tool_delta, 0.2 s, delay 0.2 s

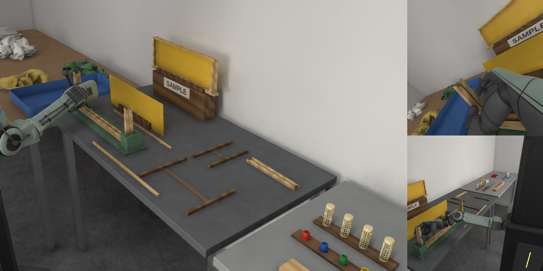R -537 669 1731, -63 31 71, 75 2 66, 14, tips 22 33 129, 24 78 131, 8 54 75, -14 52 67. Base. Camera 779, 2 46 89, 100 -4 0

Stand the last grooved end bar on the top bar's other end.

R491500504500496500486t500506497i501491496m500500500r500500500 B500500500
